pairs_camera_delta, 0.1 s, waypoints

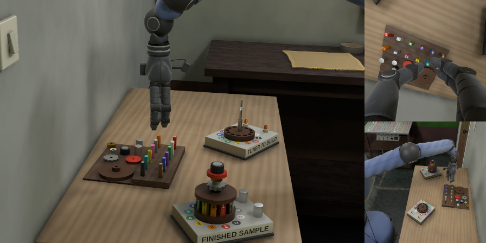R -66 -11 1666, -2 94 33, 14 33 -93, 21, tips 0 -14 177, 15 20 178, -15 39 178. Base. Camera 718, 4 -94 -33

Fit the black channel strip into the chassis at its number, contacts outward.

position x=-34 y=+47 z=-37 rotation rx=+0.2 ry=-3.0 rz=-0.3 grip=-1 thumb thumb_x=+0 thumb_y=+0 thumb_z=+0 index index_x=+0 index_y=+1 index_z=+0 middle middle_x=+0 middle_y=+1 middle_z=+0 | base forward=+0 left=+1 turn_left=+0.0
